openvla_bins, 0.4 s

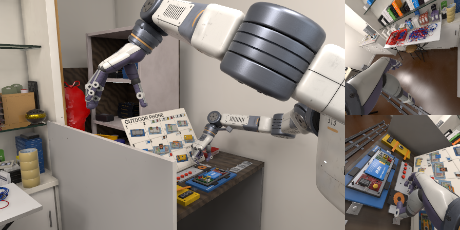R 143 230 1266, 1 98 18, -79 12 -60, 32, tips 16 15 108, 16 79 109, 6 44 74, -10 40 66, -21 39 60. L -127 -29 628, 1 98 18, 100 -1 1, 96, tips 15 12 123, 21 -106 124, 4 -106 125, -13 -107 122, -28 -104 102. Base. Camera 1311, -1 -98 -18

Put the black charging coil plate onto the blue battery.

127 145 138 129 108 125 85 128 128 128 128 128 128 128 128 128 128 128 128 128 128 128 128 128 128 128 128 128 255 128 128 128 128 128 128 128 128 128 128 128 128 128 128 128 128 128 128
